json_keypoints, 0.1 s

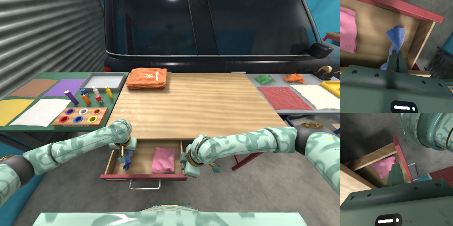R 291 -65 842, 0 24 -97, -98 17 4, 0. L 373 227 818, 0 16 -99, 0 99 16, 4. Base. Head 0 49. Camera 136 0 1396, 66 0 -75, 0 -100 0
{"right": {"points": [290.5, -93.7, 958.4, 300.5, -66.2, 841.6, 280.8, -62.8, 842.4]}, "left": {"points": [372.3, 207.1, 936.5, 372.5, 238.4, 820.1, 372.6, 215.3, 816.2]}, "base": [0.0, 0.0, 0.000], "head": [0.000, 0.850]}

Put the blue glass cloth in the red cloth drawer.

{"left": {"points": [371.7, 195.7, 928.5, 371.8, 228.4, 812.6, 371.9, 208.7, 808.8]}, "base": [-0.2, 0.0, 0.000], "head": [0.000, 0.848]}
